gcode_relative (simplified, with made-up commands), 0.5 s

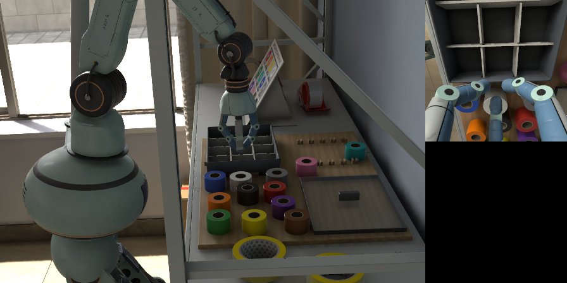R 316 -154 101, 1 -1 -100, 74 -67 1, 20, tips 0 -18 146, 16 9 146, -16 9 146. Base. Camera -1 -1599 736, 15 91 -39, 98 -19 -5

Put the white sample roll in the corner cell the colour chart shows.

G91 G1 X-16.7 Y-70.4 Z-3.7 A0.5 B0.3 C0.0 S19.8
